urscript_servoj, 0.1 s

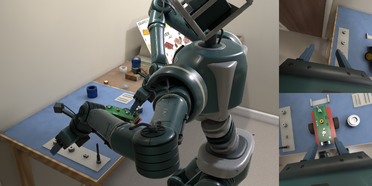R joints 121 -4 -113 129 -105 71 133, 305 28 128, 49 2 -87, 4 -100 1, 56. L joints 68 115 -79 142 -120 45 43, 350 402 161, 65 2 -76, 1 -100 -3, 71. Torso joints 367. Base. Camera -257 911 745, 47 -75 -47, -85 -52 0
servoj([2.1039, -0.0750, -1.9732, 2.2562, -1.8296, 1.2345, 2.3289]) # right
rq_move(126) # right
servoj([1.1847, 2.0013, -1.3732, 2.4804, -2.0860, 0.7802, 0.7456]) # left
rq_move(90) # left
set_torso([0.367])
set_base([0.000, 0.000, 0.0000])

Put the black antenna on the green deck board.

servoj([2.1714, 0.0726, -1.9850, 2.3493, -1.8207, 1.2069, 2.2103]) # right
servoj([1.1029, 1.9986, -1.3260, 2.4242, -1.7901, 0.7062, 0.2741]) # left
rq_move(163) # left
